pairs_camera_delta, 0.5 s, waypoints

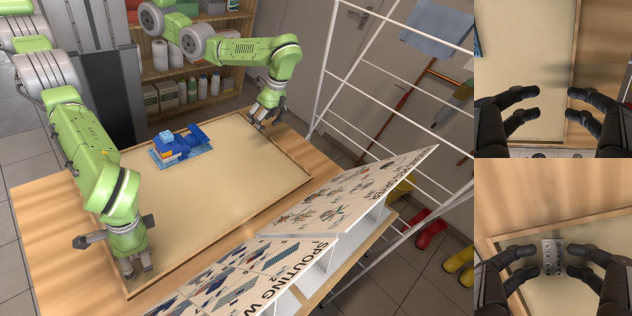R -236 222 577, -15 68 72, -46 -69 56, 41, tips 19 -30 131, 18 27 131, -18 27 130, -18 -27 131. L 93 -114 852, -15 69 71, 78 -37 51, 37, tips 18 27 130, 18 -26 131, -18 -26 130, -18 26 130. Base. Camera 1448, 15 -68 -71

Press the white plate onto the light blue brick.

R: position x=+0 y=+2 z=+2 rotation rx=+0.0 ry=+0.0 rz=-0.1 grip=-1 thumb thumb_x=+0 thumb_y=+2 thumb_z=+0 index index_x=+0 index_y=+1 index_z=+0 middle middle_x=+0 middle_y=+1 middle_z=+0 ring ring_x=+0 ring_y=-1 ring_z=+0 | L: position x=+0 y=+0 z=+0 grip=-1 index index_x=+0 index_y=+0 index_z=+0 middle middle_x=+0 middle_y=+0 middle_z=+0 ring ring_x=+0 ring_y=+0 ring_z=+0 | base forward=+0 left=+0 turn_left=+0.0
